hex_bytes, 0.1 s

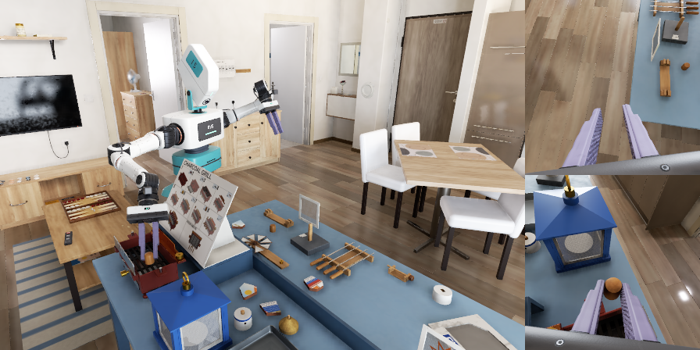R -371 609 919, 14 74 -66, -98 0 -21, 27. L 82 399 1775, 36 89 -28, -60 0 -80, 34. Base. Camera 780, 0 34 94, 100 1 0

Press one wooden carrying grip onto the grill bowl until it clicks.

8037FE802800800800FF3800800800800800800BC9800800800
